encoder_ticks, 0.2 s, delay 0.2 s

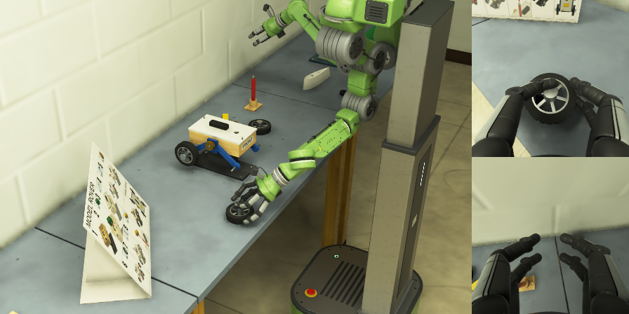R joints 15 -14 63 72 31 -87 108, 647 -322 259, 75 -10 -65, -12 -99 1, 30, tips 19 -23 146, 18 23 146, -18 23 147, -18 -23 146. L joints 77 -59 48 92 55 -54 47, 266 470 37, 59 48 -64, 64 -77 1, 19, tips 18 38 146, 18 3 139, -18 -48 147, -18 48 147. Torso joints 751. Base. Camera -595 1952 1293, 43 -73 -53, -86 -51 0
2217,1894,2769,2869,2403,1062,3279,30,19,-23,146,18,23,146,-18,23,147,-18,-23,146,2923,1374,2598,3099,2674,1439,2588,19,18,38,146,18,3,139,-18,-48,147,-18,48,147,751,0,0,2048

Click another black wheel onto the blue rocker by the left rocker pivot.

2216,1887,2788,2856,2403,1062,3280,30,19,-23,146,18,24,146,-18,23,146,-18,-24,146,3022,1379,2668,3170,2817,1035,2875,20,18,38,146,18,2,138,-18,-31,147,-18,32,147,748,0,0,2048
